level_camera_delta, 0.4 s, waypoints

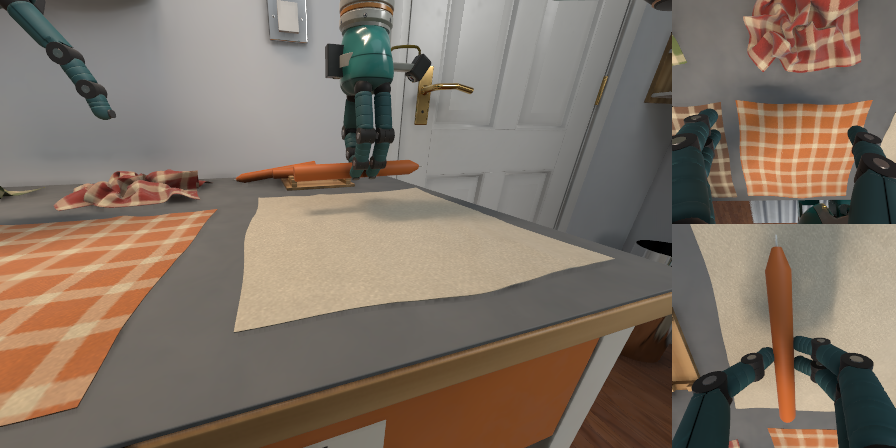R 32 37 335, -1 100 4, 27 4 -96, 16, tips 0 -17 145, 12 16 146, -12 16 147. L -337 -33 282, 0 100 0, 98 0 21, 126, tips 0 75 145, 12 -74 147, -12 -74 147. Base. Head -12 20. Camera 276, 0 34 94, 100 0 0

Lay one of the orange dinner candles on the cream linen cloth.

R515517463497500500485t500511496i500492498m500492497 L500501500500500500500 E501500
